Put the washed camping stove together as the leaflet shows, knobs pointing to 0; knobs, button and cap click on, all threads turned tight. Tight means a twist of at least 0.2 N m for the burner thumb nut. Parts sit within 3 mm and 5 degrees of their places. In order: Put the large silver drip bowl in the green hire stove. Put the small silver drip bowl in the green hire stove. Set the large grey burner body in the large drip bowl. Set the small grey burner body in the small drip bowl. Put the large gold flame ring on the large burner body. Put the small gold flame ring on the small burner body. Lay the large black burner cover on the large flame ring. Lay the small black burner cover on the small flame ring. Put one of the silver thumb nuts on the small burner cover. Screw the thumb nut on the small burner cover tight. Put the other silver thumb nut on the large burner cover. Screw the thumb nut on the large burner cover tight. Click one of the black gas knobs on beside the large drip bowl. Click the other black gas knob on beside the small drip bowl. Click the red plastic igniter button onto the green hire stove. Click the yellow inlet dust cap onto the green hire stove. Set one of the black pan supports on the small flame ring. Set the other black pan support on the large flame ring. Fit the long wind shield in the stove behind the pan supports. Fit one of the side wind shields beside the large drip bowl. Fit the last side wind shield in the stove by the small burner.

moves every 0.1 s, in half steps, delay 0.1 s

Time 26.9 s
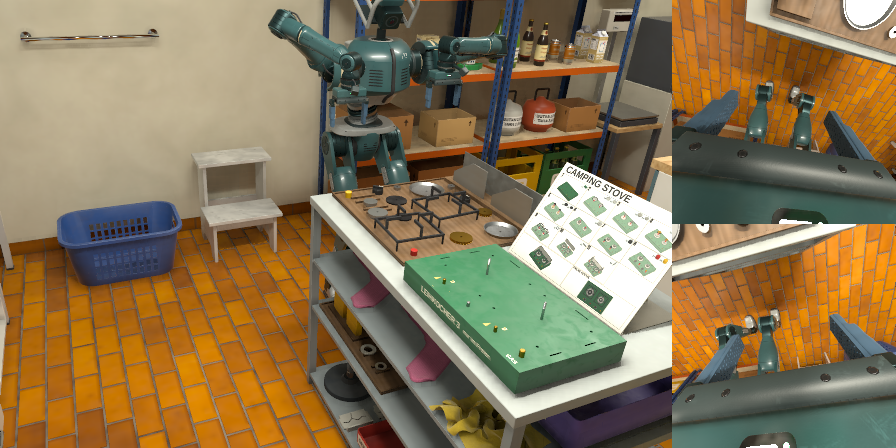C527 R518659756501600499409500459110e457582796 L604647788499600499409499459110e660601840

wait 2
L496502499500498502500
L488502500501492506500
L478504500502488512500
L467506500503482516500e500502498
L459506500504478520500e498498498
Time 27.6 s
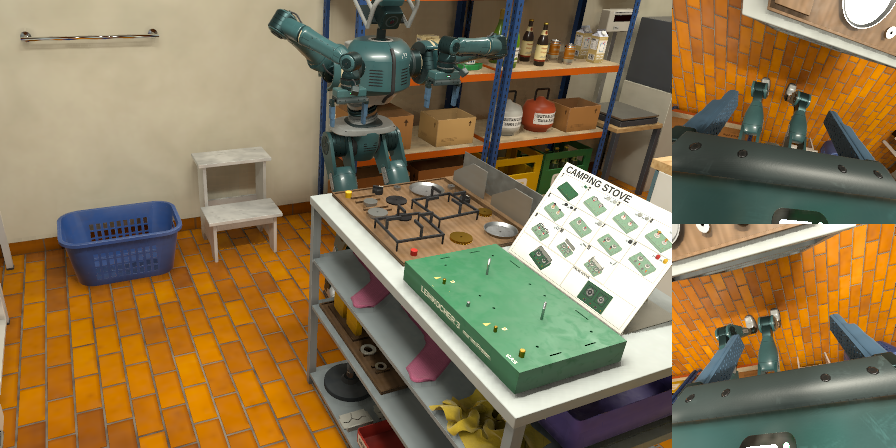C527 R518659756501600499409500459110e457582796 L601648788494600500412494453110e659602839

L451504501505472526500e500502498
L445502500510466529500e502508498
L439500500512460532500e499510494
L431496499517456535500e499510494
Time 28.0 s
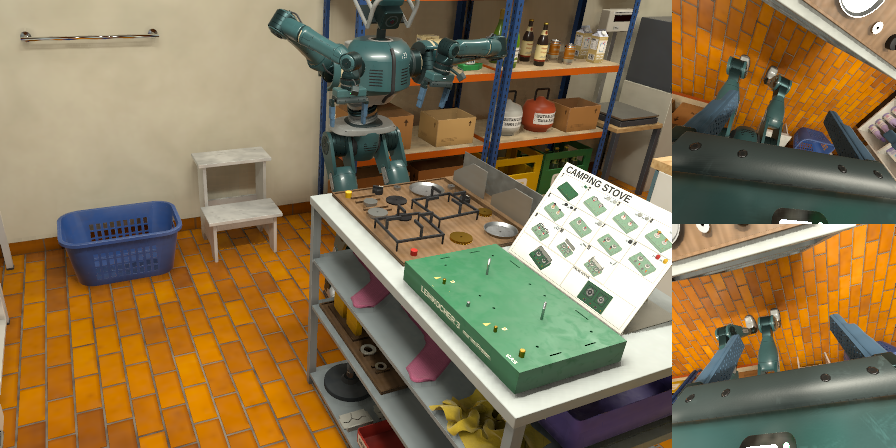C527 R518659756501600499409500459110e458582796 L591648788475597502426483435110e659603838

L425490500522450541500e499510494
L422484497528446541500e499510494
L421476493535442544500e498514492
L420468487542438547500e498514492
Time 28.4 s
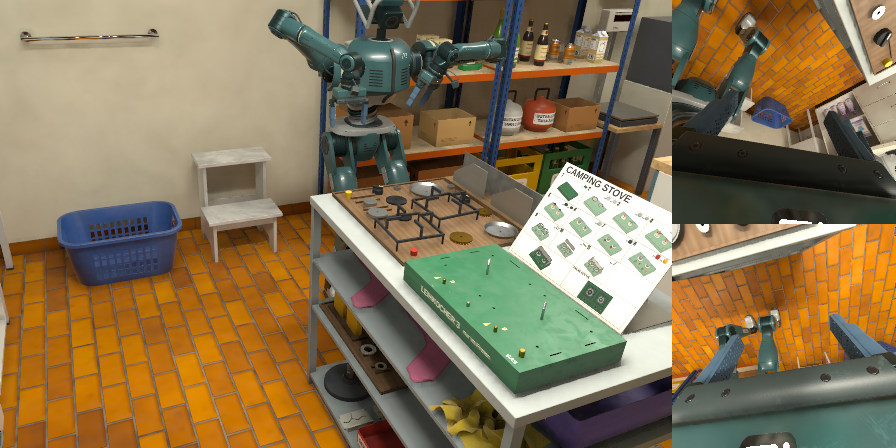C527 R518659756501600499409500459110e457582796 L575646788448585504461480410110e659605837

L421462483548434550500e501514494
L426456476557432550500e498516492
L433450468565430553500e498518492
L443446458573430553500e498518492
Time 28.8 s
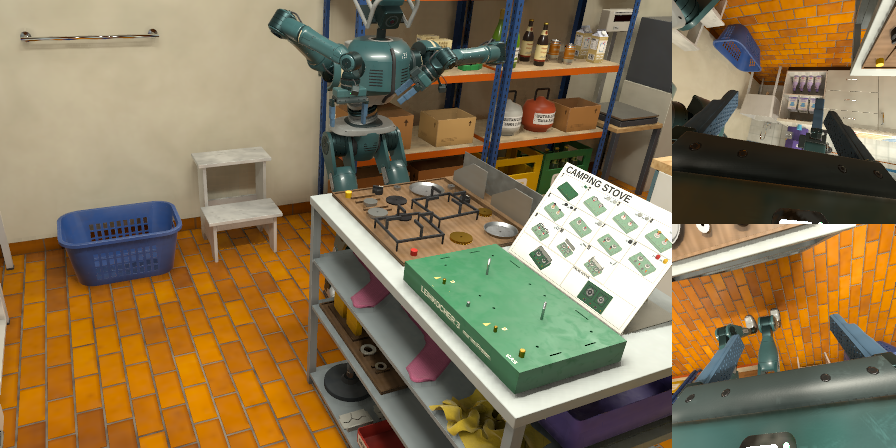C527 R518659756501600499409500459110e457582796 L559638784421561500510512401110e658608835

L454446450580430556500e498516492
L466448439584432557500e498518492
L480450430589434560500
L495454420594434563500
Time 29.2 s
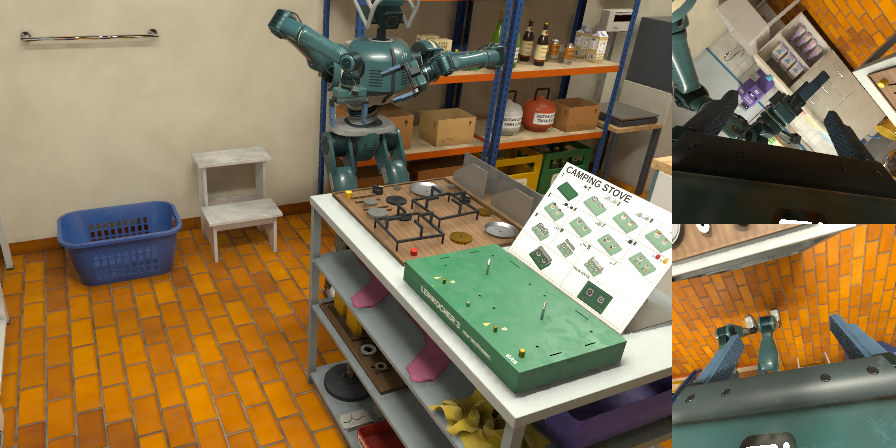C527 R518659756501600499409500459110e457582796 L550626773406530482534572439110e657611833

L510456413597436569500
L526460405600436574500
L543462398599436581500
L561468396598438587500
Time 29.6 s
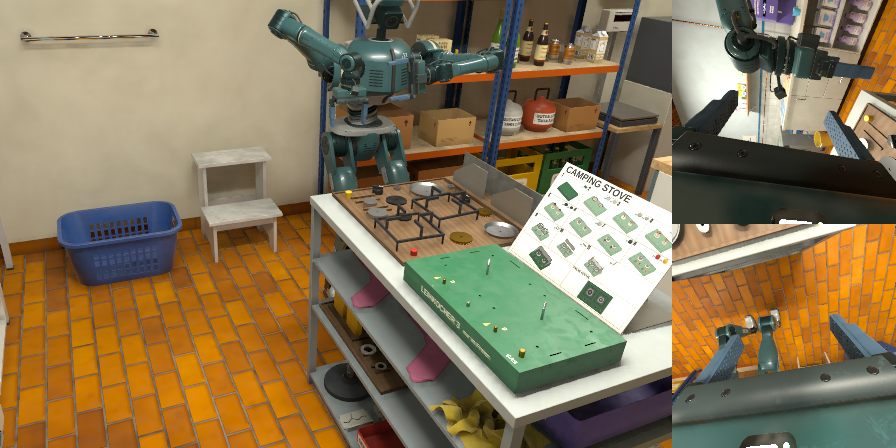C527 R518659756501600499409500459110e457582796 L554618754413506451499599514110e657614832

L576480400597438593500
L588498410596438596500e499522494
L593520423594438594500e500510498
L591538442589440593500e500510498
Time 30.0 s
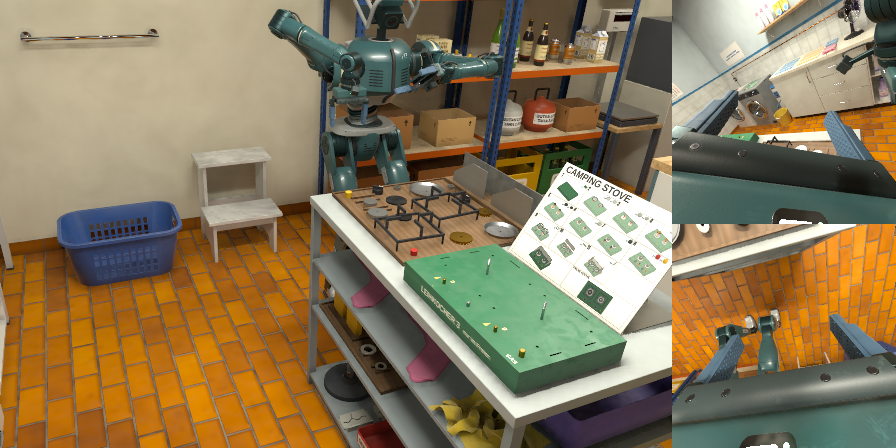C527 R518659756501600499409500459110e458582796 L570615734441502419429546553110e656618830

L584556461587442589500
L575566479581444582500e497518494
L562576496578446575500e497512496
L549578511572448568500e497512496
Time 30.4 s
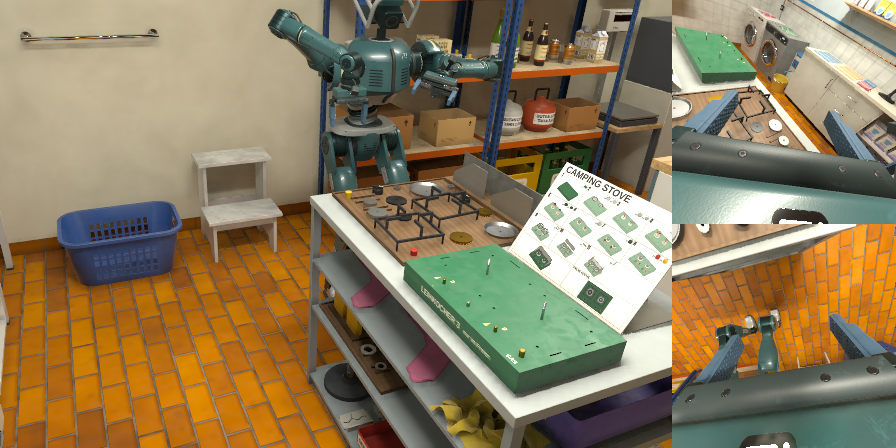C527 R518659756501600499409500459110e457582796 L587627727469529409408466521110e656622830

L539574525567450560500e497510496
L529568535563454553500
L522562541558458546500
L514554542552462539500
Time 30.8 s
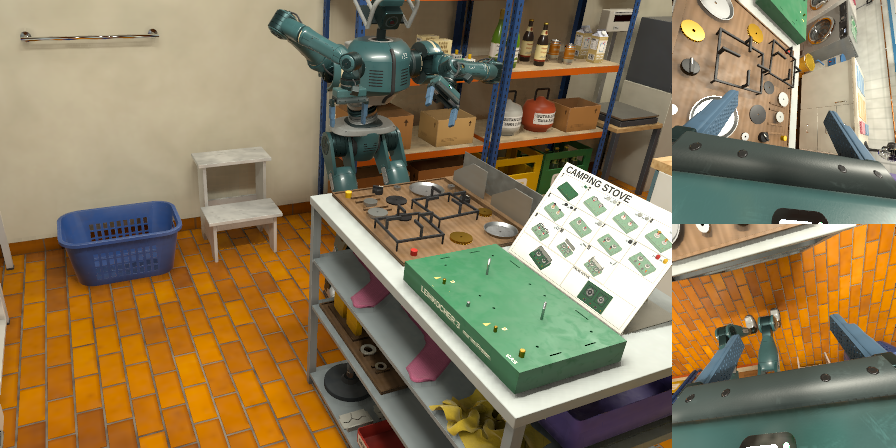C527 R518659756501600499409501459110e457583796 L594642733480559422433433466110e656624829

L508546543547466532500
L504536540539472525500
L503528536532478520500
L502520530525482515500
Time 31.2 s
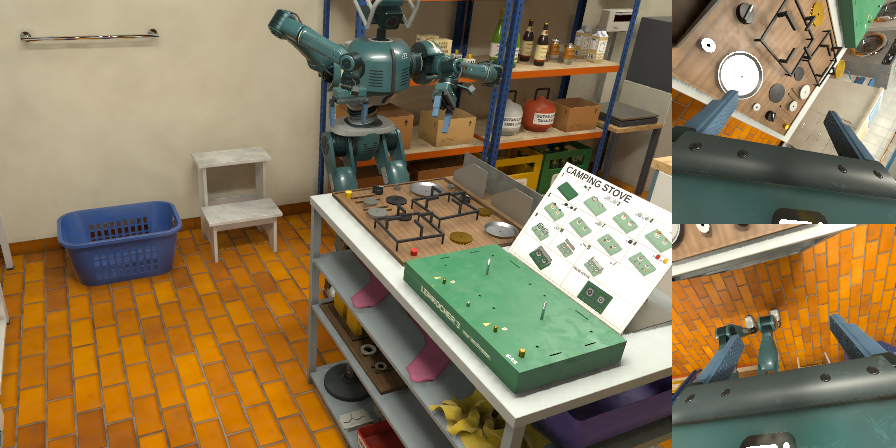C527 R518659756501600499409501459110e457582796 L596651741481577439460437433110e656626829

L500516522520488510500
L499510515513492506500
hold
hold
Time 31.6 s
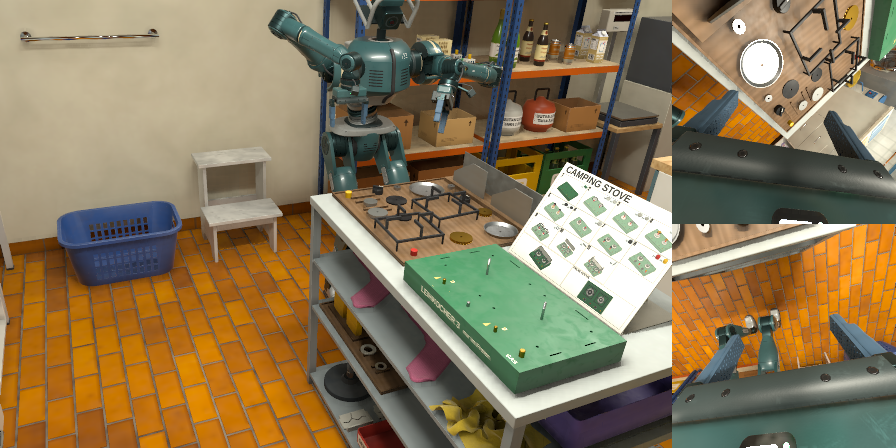C527 R518659756501600499409500459110e457582796 L596654746480583448470444422110e656627829

L500502500500500500460
L500516500500500500460
L500536500500500500460
L500566500500500500460
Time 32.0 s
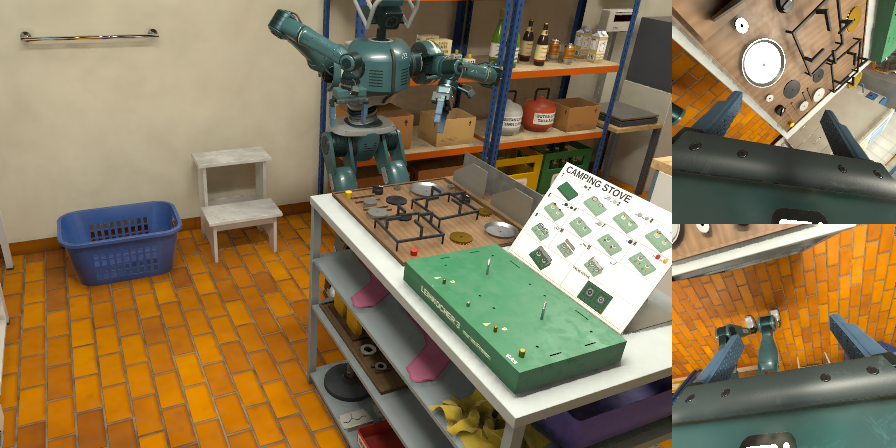C527 R518659756501600499409500459110e457582796 L596656746480583448470444422091e656629829

L500592500500502500460e505542507
L500610500500502500460e503548507
L502612500500500500460e502554510
L500610502500500500460e500554510
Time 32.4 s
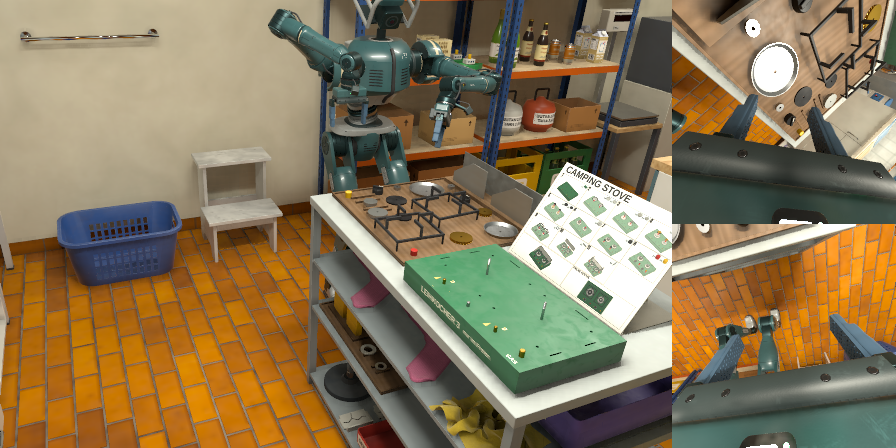C527 R518659756501600499409500459110e457582796 L596676745480583448470445422055e656639831

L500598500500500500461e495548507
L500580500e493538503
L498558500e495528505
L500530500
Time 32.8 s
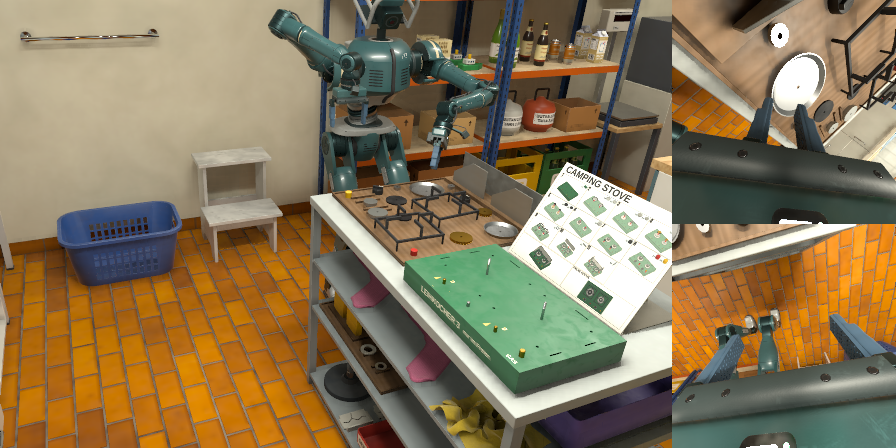C527 R518659756501600499409500459110e457582796 L596695745480583448470445422019e655647832

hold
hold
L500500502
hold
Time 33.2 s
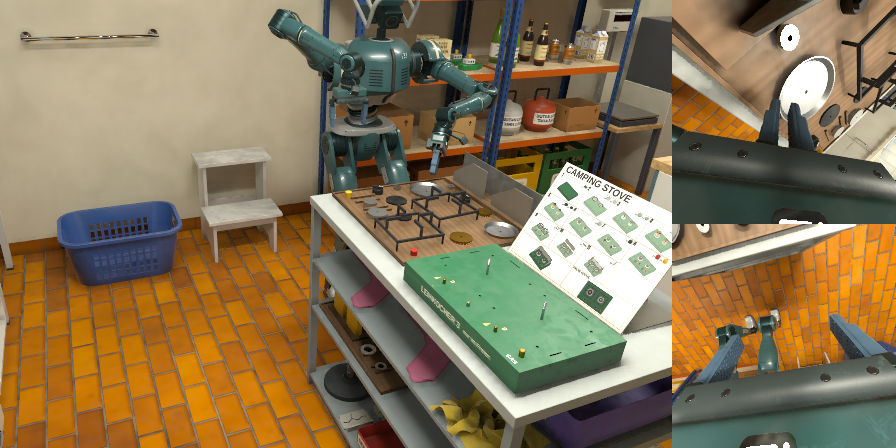C527 R518659756501600499409500459110e457582796 L596697745480583448470445422012e655647832

hold
L502494489
L504490481
L504500481
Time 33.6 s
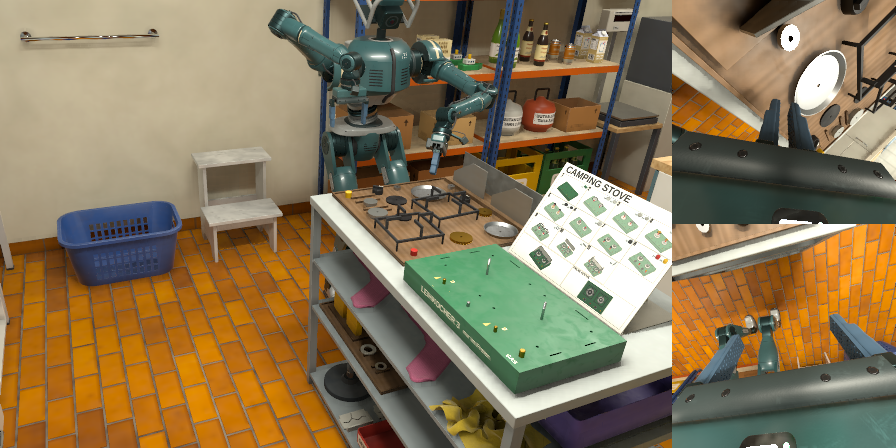C527 R518659756501600499409500459110e457582796 L596697744480583448470445422012e654647831

L502514489
L501514496
hold
hold
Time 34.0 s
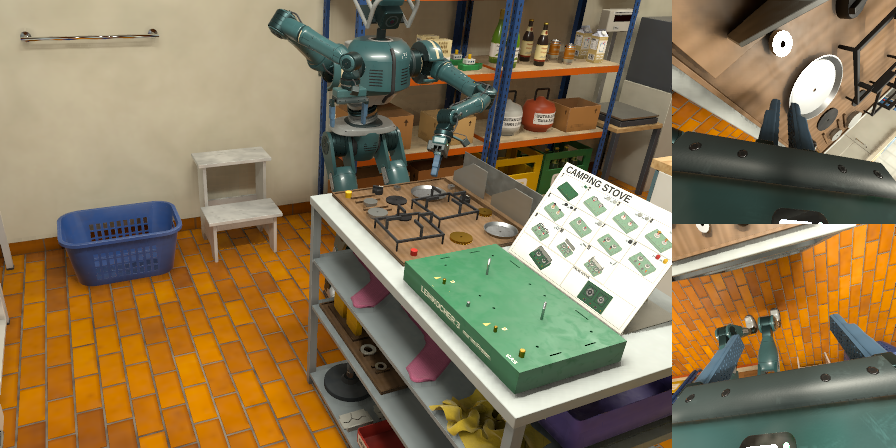C527 R518659756501600499409500459110e457582796 L597698742480583448470445422012e653648830

hold
L500492490
L501486482
L500496480
L501512485
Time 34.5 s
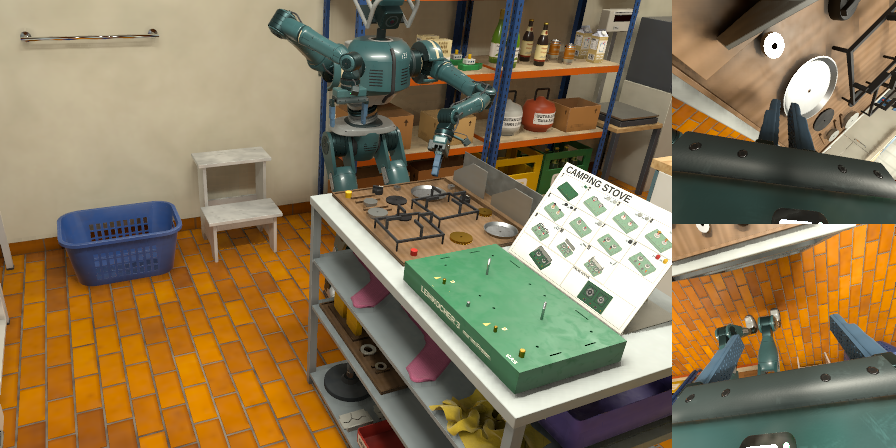C527 R518659756501600499409500459110e458582796 L597697739480583448470445422012e652647829

L501514494498498500500
hold
L500502500500500500500
hold
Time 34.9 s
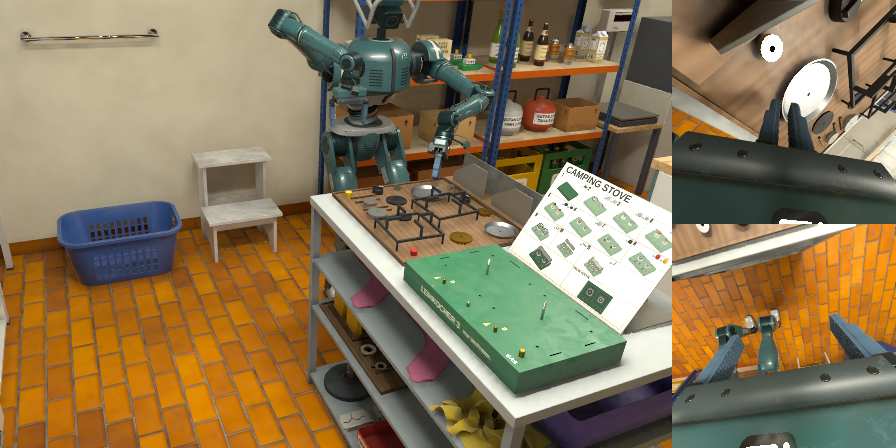C527 R518659756501600499409500459110e458582796 L597699739480583448470444423012e651648829

hold
L497510493
L493522485
L491530483
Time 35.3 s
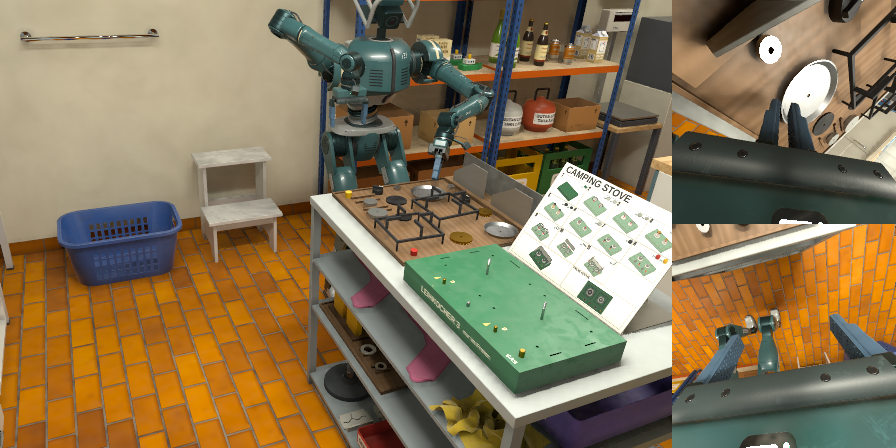C527 R518659756501600499409500459110e458582796 L596701737480583448470444422012e649650828

L493526483
L495524485
L496520489
L497512493
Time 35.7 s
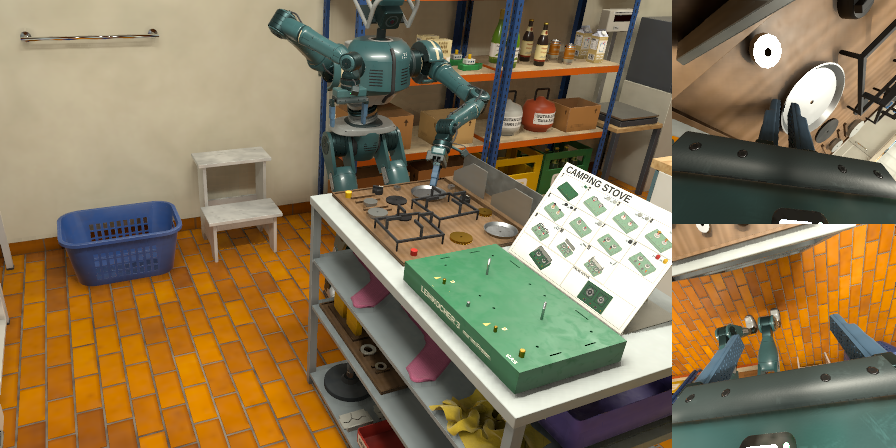C527 R518659756501600499409500459110e458582796 L595705734480583448470444422012e646652826

hold
hold
L497510494500500500488
hold
hold
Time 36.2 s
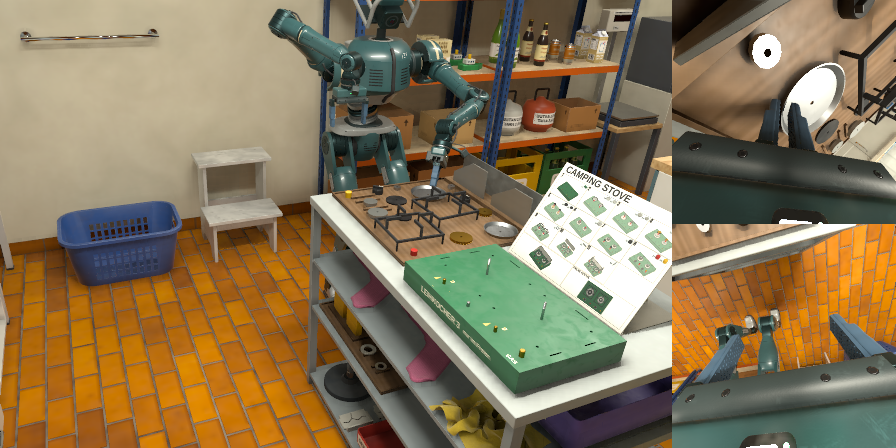C527 R518659756501600499409500459110e458582796 L595706734481584449470445422006e645652826

L500508498
L502504502e502494498
L502482502
L502454502
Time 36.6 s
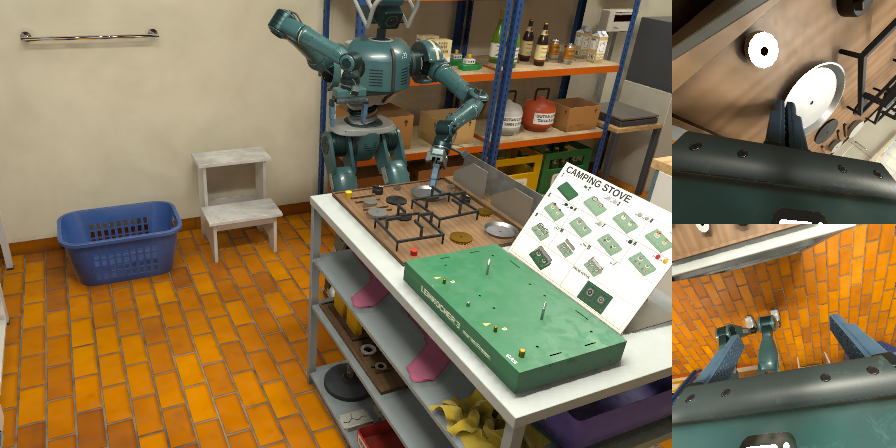C527 R518659756501600499409500459110e457582796 L595706733480583448470444422002e645651825

L502418502
L507398507
L518394521e534446510
L534402536e547448523
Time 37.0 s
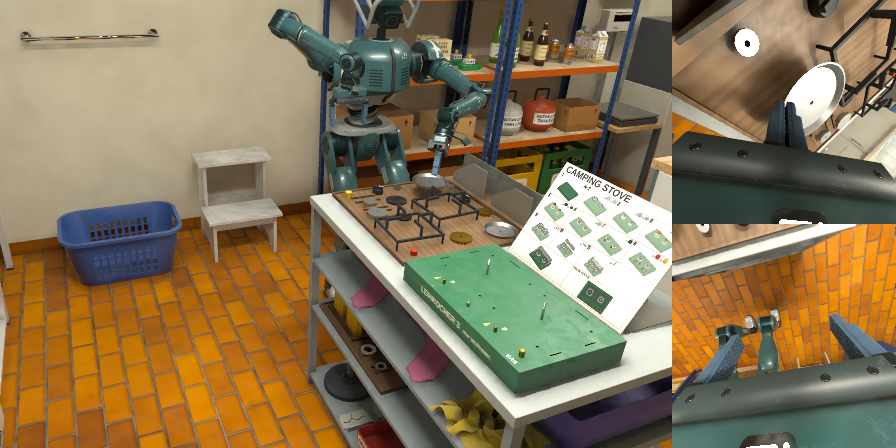C527 R518659756501600499409501459110e457582796 L596689735480583448470445422002e650642826

L547420554e559462542
L560440566e569474560
L568464577e571484572
L573482582e569496582
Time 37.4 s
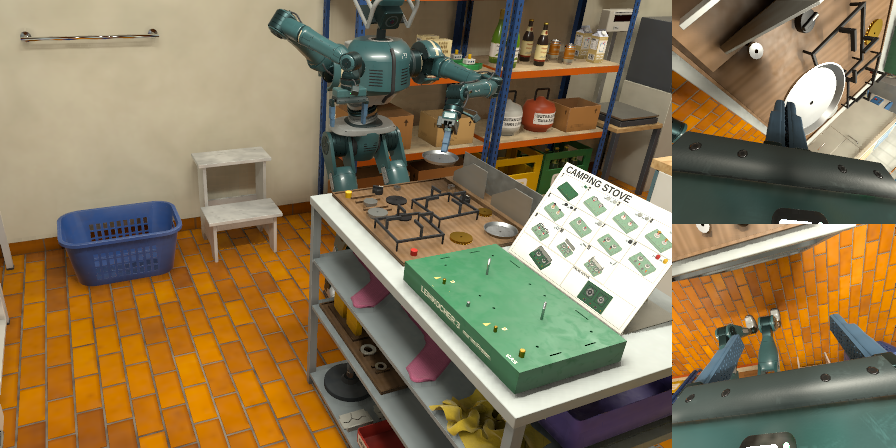C527 R518659756501600499409501459110e457582796 L606673746480583448470444423002e664636837

L576494585e567502595
L576498587e560500598
L576500587500500500500e553496604
L576500585
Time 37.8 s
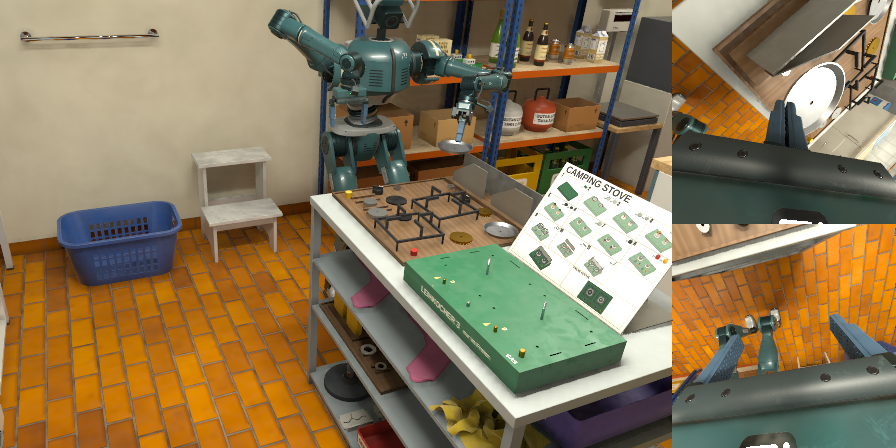C527 R518659756501600499409501459110e457582796 L622671764480583448470444423002e676635857

L576498585500500502500
L576500585500500502500
L576500585
L576498585
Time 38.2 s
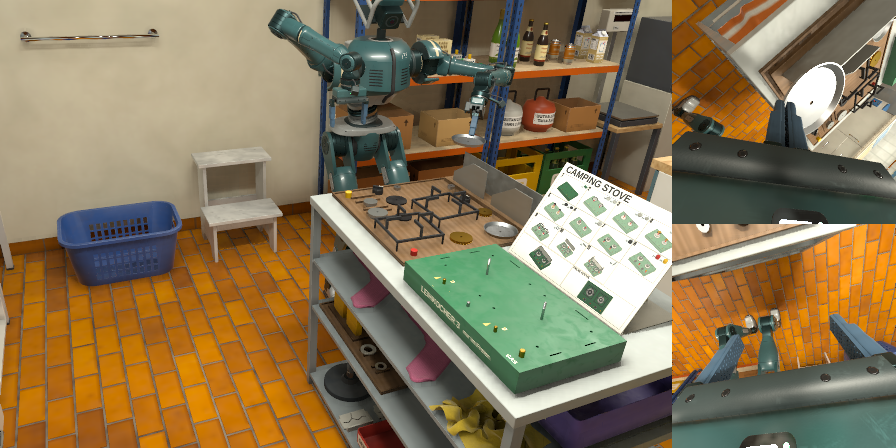C527 R518659756501600499409501459110e457582796 L638671782480582447471443423002e682634881

L570498580500500500500
L567498575
L552500559
L539500543500500500500
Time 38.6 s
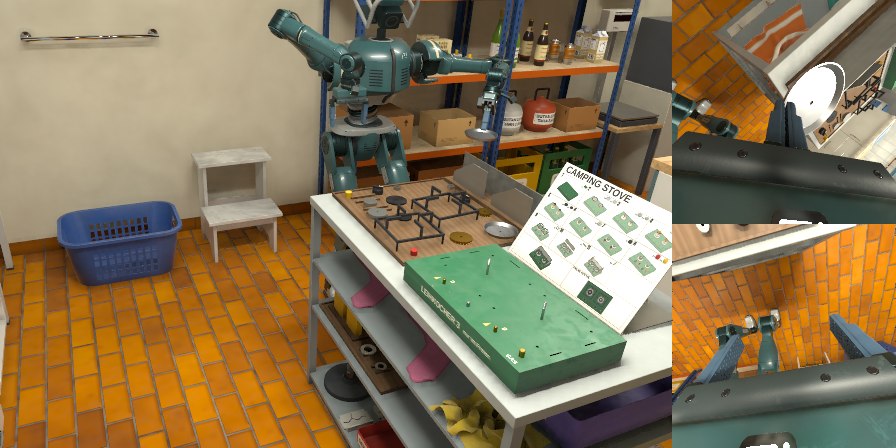C527 R518659756501600499409501459110e457582796 L652671798480582447471443423002e681631901

L519500523
hold
L500500500
hold
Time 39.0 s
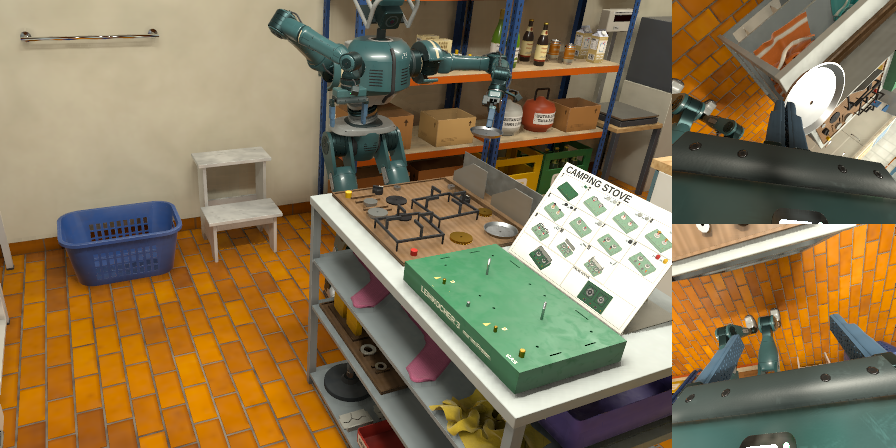C527 R518659756501600499409501459110e457582796 L656671802480582447471443423002e681630905

hold
B502498495
B506494487
B511489476
B516484467
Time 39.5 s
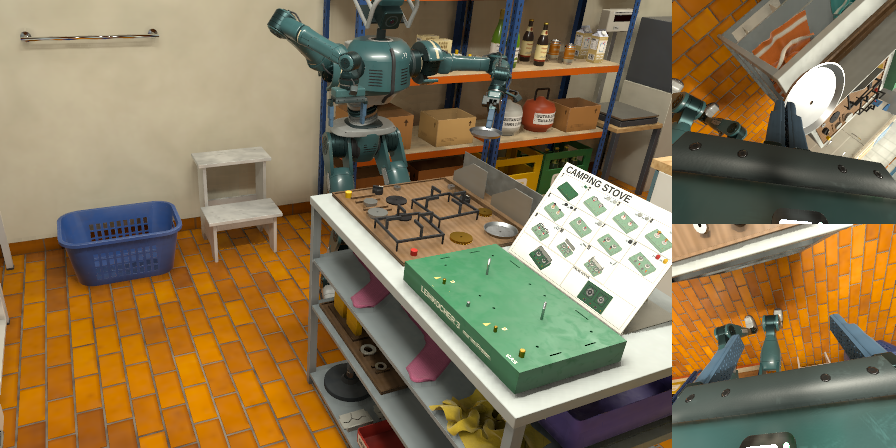C527 R515659755501600499408500462110e454582796 L653671798478582447469443424002e681630898

B521480458
B524475450
B527471441
B530468434
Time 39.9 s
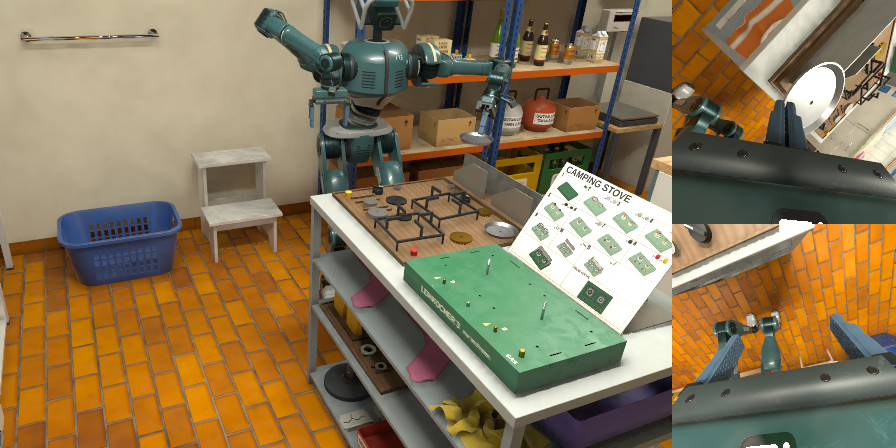C527 R495659748501600499404500474110e438582797 L638671773472582451459443428002e677630866

B533465428
B535463424
B536461420
B537459417
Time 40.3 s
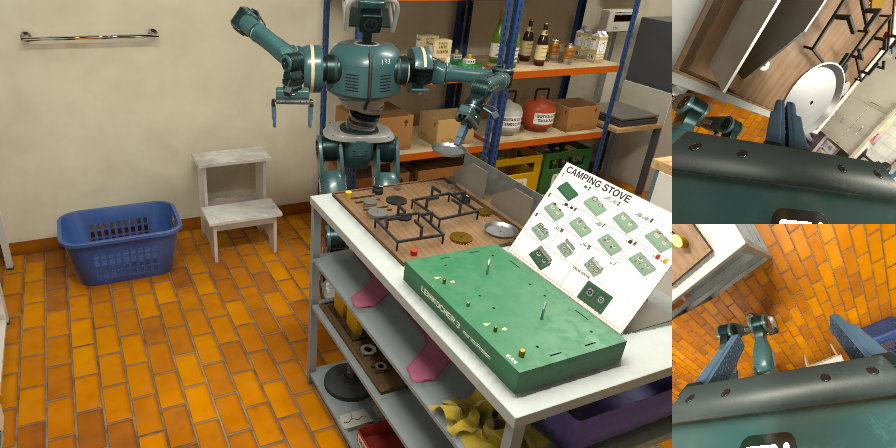C527 R460659744501600499400501495110e414582804 L605671738462582458445443438002e663630819

B538458416
B538458415
B538458416
B537459418
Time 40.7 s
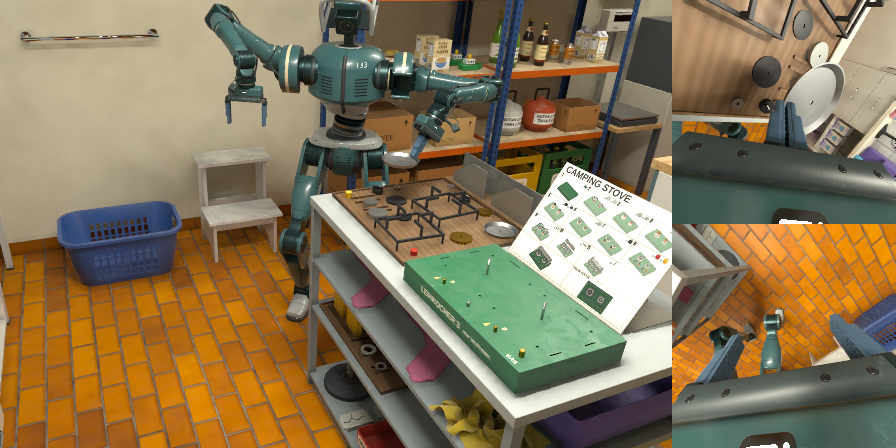C527 R420659748500600499402501519110e390582818 L559671707453582468432443454002e635630772

B536461421
B533464426
B531467431
B529470437
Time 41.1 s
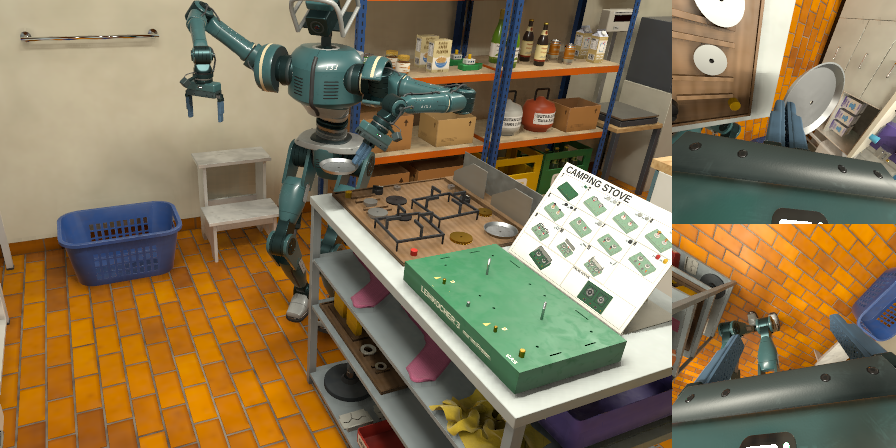C527 R386659760500600499409501540110e372582834 L512671689447582480423443470002e601630737

B526473444
B522477453
B518482461
B514487471
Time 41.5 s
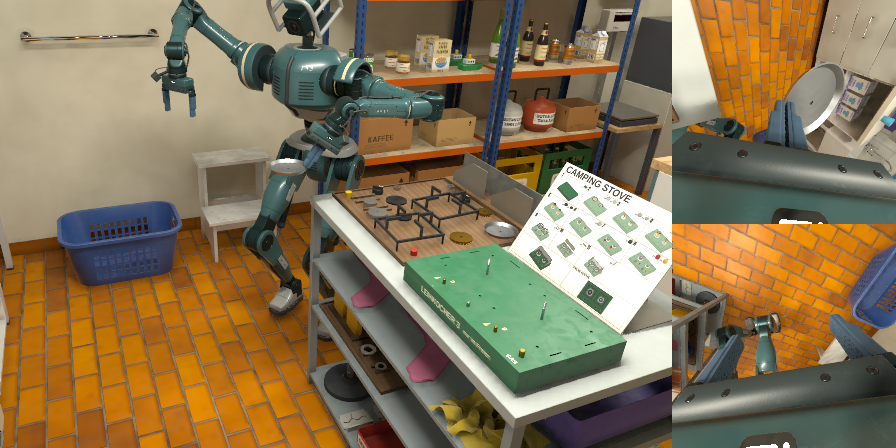C527 R363659773500600499416501554110e363582847 L477671684445583488419444482002e575630718

B509491481
B504495491
B502498498
B504499504
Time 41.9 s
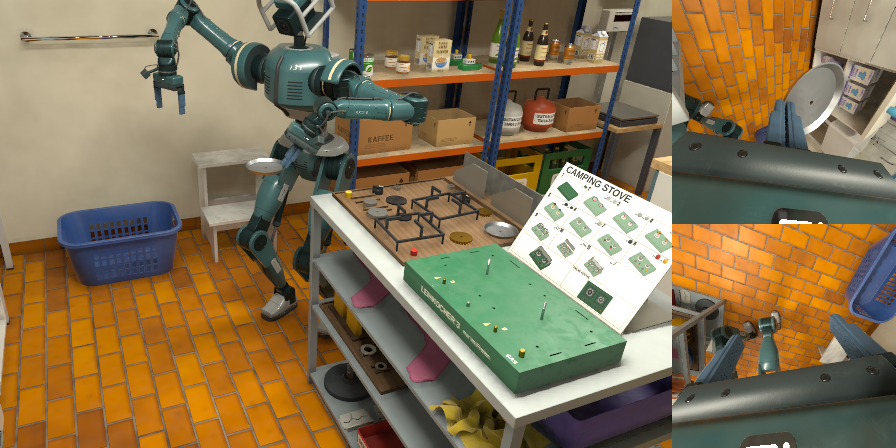C527 R357659778500600499419501558110e360582851 L466671683444582491419443486002e568630714

L502500498500500502500 B508498507
B512495511
B516493514
B520492518
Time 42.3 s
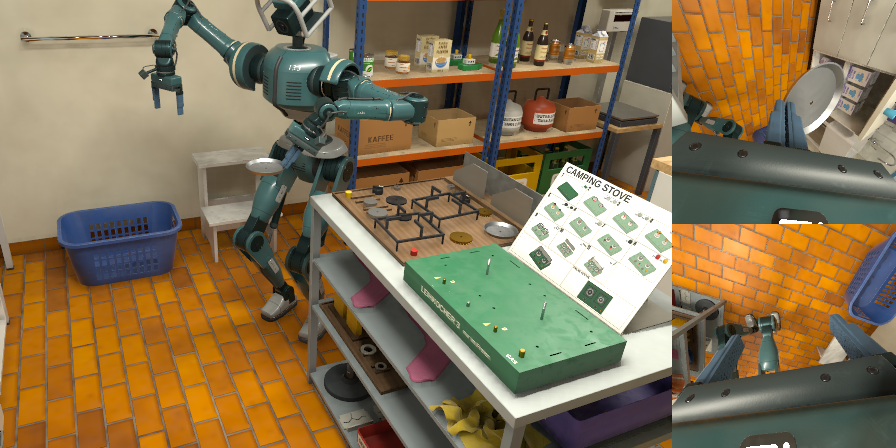C527 R355659773500600499417500556110e356582845 L467671681444582489420443484002e567630714

B524491521
B527490525
B530489528
B534488532
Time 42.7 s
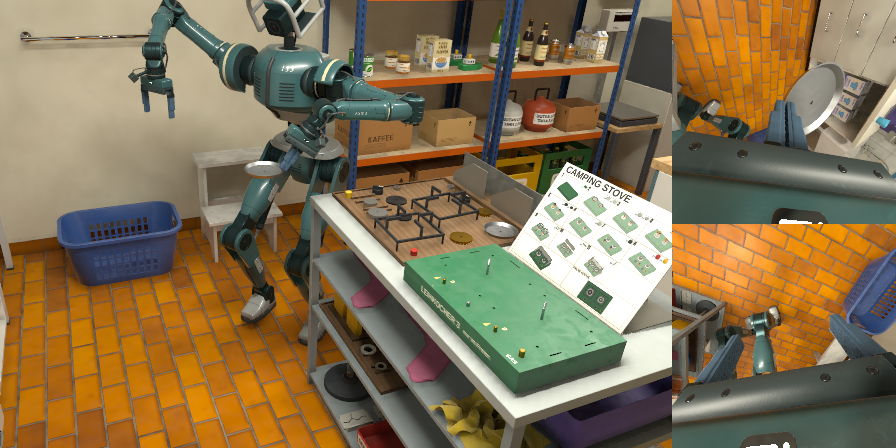C527 R349659759500600499414500551110e344582829 L466671674445582486421443479002e564630714

B537486535
B541485538
B544484540
B547483543
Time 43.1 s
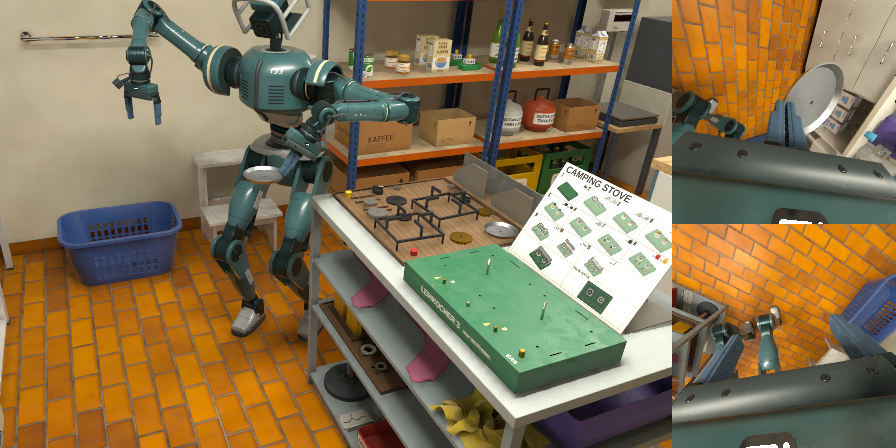C527 R341659737500600499409500542110e329582805 L467670664446582480423443471002e560630714

B550482546
B553481549
B556480551
B558480554
